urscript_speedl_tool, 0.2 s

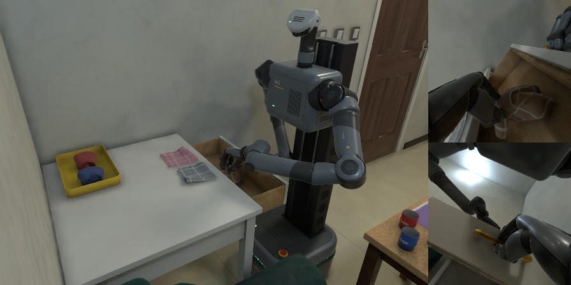R 202 782 1286, -67 18 -72, -17 -98 -9, 0, tips 17 45 121, 24 55 124, 6 47 123, -13 48 120. L 64 730 1182, -41 91 9, 50 31 -81, 0, tips 17 -30 123, 23 -46 123, 6 -47 124, -13 -47 121. Base. Camera 1477, 0 46 89, 100 0 0

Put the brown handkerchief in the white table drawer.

speedl(in_tool([0.000, 0.000, 0.000, 0.00, 0.00, 0.00]), a=5) # right
rq_move(255) # right
set_thumb([0.000, 0.000, 0.000]) # right
set_index([0.000, 0.000, 0.000]) # right
set_middle([0.000, 0.000, 0.000]) # right
set_ring([0.000, 0.000, 0.000]) # right
speedl(in_tool([0.000, 0.084, 0.029, -0.07, 0.02, -0.03]), a=5) # left
rq_move(255) # left
set_thumb([0.000, 0.000, 0.000]) # left
set_index([0.000, 0.000, 0.000]) # left
set_middle([0.000, 0.000, 0.000]) # left
set_ring([0.000, 0.000, 0.000]) # left
set_base([0.000, 0.000, 0.00])
